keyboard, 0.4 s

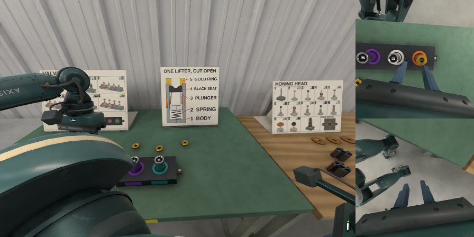R 248 318 38, 0 100 1, 78 0 62, 30. L -279 284 255, -4 96 -27, -99 0 13, 40. Base. Head 42 33. Camera 384, 0 54 84, 100 0 0

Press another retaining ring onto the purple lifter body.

L> d53 f27 w55 k2 j1 z12
